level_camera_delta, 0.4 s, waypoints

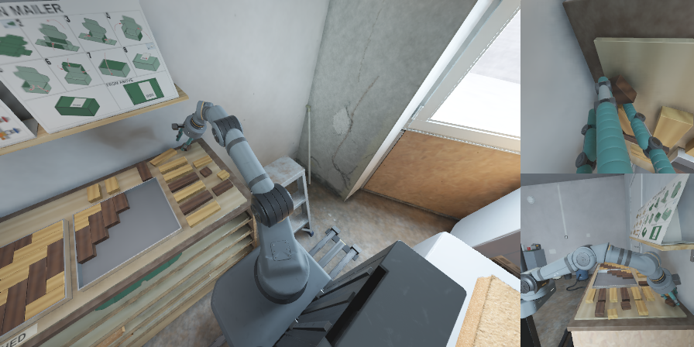R -423 607 758, -63 75 20, 72 66 -23, 52. Base. Camera 659, 0 75 66, 100 0 0

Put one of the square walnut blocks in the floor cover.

R484461467500508500490
